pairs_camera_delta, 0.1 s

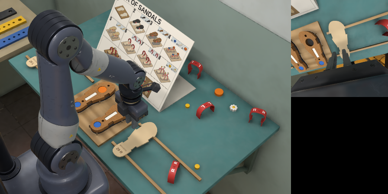R -46 84 1357, -1 66 75, 65 58 -50, 20. Base. Camera 1176, 0 -67 -75

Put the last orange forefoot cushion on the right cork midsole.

position x=+0 y=-1 z=+1 rotation rx=-0.1 ry=+0.0 rz=+0.0 | base forward=+1 left=-13 turn_left=+0.0
